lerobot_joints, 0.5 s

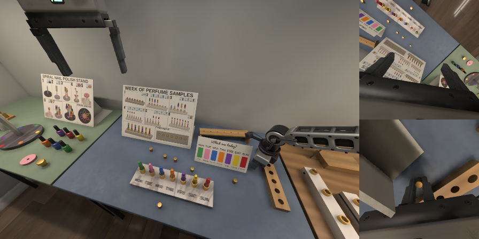R joints 86 74 -124 99 -98 53 -9, 359 -412 16, 0 0 -100, 61 -79 0, 15. L joints 128 29 -96 83 -58 106 -124, 431 130 462, 0 0 -100, 0 100 0, 110. Torso joints 445. Base. Camera 124 -13 547, 76 -12 -64, -16 -99 0
{"right_j1.pos": 86.0, "right_j2.pos": 73.8, "right_j3.pos": -123.8, "right_j4.pos": 99.0, "right_j5.pos": -98.3, "right_j6.pos": 53.0, "right_j7.pos": -9.1, "right_grip.pos": 14, "left_j1.pos": 127.6, "left_j2.pos": 29.0, "left_j3.pos": -96.1, "left_j4.pos": 82.7, "left_j5.pos": -58.5, "left_j6.pos": 106.0, "left_j7.pos": -123.5, "left_grip.pos": 100, "t1.pos": 444.6, "forward.pos": 0.0, "left.pos": 0.0, "turn_left.pos": 0.0}

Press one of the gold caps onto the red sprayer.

{"right_j1.pos": 90.7, "right_j2.pos": 79.7, "right_j3.pos": -121.1, "right_j4.pos": 105.1, "right_j5.pos": -98.4, "right_j6.pos": 60.7, "right_j7.pos": -10.7, "right_grip.pos": 0, "left_j1.pos": 127.6, "left_j2.pos": 29.0, "left_j3.pos": -96.1, "left_j4.pos": 82.7, "left_j5.pos": -58.5, "left_j6.pos": 106.0, "left_j7.pos": -123.5, "left_grip.pos": 100, "t1.pos": 444.6, "forward.pos": -0.1, "left.pos": 0.0, "turn_left.pos": 0.0}
